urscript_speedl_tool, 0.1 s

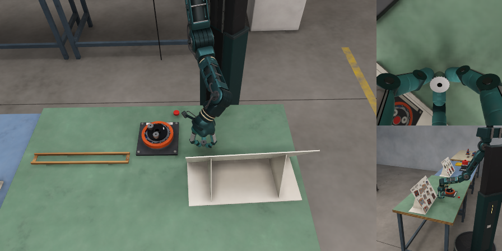R 25 1021 747, 0 100 -1, 91 1 41, 19, tips 0 -17 152, 15 9 152, -16 9 152. Base. Camera 1859, -3 77 64, 100 4 0

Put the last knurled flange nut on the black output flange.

speedl(in_tool([0.016, -0.031, -0.148, 0.02, -0.02, 0.18]), a=5)
rq_move(247)
set_thumb([0.000, 0.000, 0.000])
set_index([0.000, 0.000, 0.000])
set_middle([0.000, 0.000, 0.000])
set_base([0.000, 0.000, 0.00])
